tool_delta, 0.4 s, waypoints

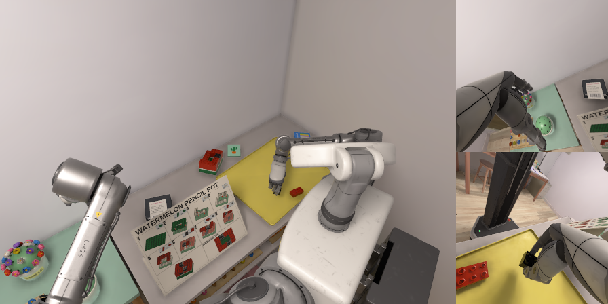R 227 1043 855, 0 100 0, -34 1 -94, 14, tips 15 29 134, 17 70 136, 7 47 74, -11 44 65. L -389 629 458, 0 100 0, 79 0 -62, 104, tips 9 10 133, 25 -112 135, 6 -113 135, -11 -113 131. Base. Camera 1913, -1 68 73, 100 1 0

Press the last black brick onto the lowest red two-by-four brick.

R423483488499500534487t502525492i504476492m500500495r500501496 L500499500500500500500 B500500500
